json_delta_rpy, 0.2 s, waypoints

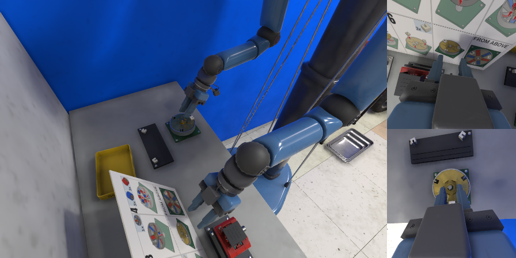R 449 -148 92, 56 5 -82, 10 -100 0, 26. L 590 261 126, 61 6 -79, 9 -100 -1, 40. Base. Camera 681 405 681, -29 -58 -76, -90 43 1

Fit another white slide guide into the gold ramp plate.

{"right": {"position": {"x": 51.8, "y": -9.6, "z": 1.0}, "rotation": {"roll": -0.3, "pitch": 1.2, "yaw": 10.1}}, "left": {"position": {"x": 1.1, "y": 0.2, "z": -0.8}, "rotation": {"roll": 0.0, "pitch": 0.1, "yaw": 0.0}}}
